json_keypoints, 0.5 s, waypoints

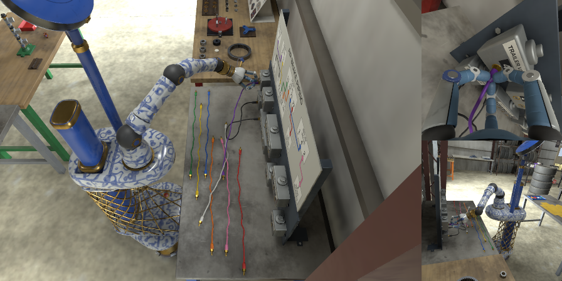R 656 457 211, 87 -3 -48, 22 -87 45, 8, tips 0 -12 134, 9 5 131, -12 5 134. Base. Camera 475 -745 1305, -4 59 -81, 100 3 -3
{"arm": {"points": [551.5, 460.9, 268.9, 653.4, 469.3, 204.5, 659.4, 445.1, 216.9], "thumb": [0.0, -11.9, 133.9], "index": [8.9, 5.5, 131.1], "middle": [-12.4, 5.2, 134.0]}, "base": [0.0, 0.0, 0.000]}

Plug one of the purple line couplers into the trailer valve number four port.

{"arm": {"points": [554.4, 459.8, 268.7, 656.2, 469.1, 204.0, 662.6, 443.0, 217.3], "thumb": [0.0, 8.0, 116.9], "index": [-12.9, -7.6, 110.8], "middle": [14.8, -8.5, 107.4]}, "base": [0.3, 0.1, -0.001]}
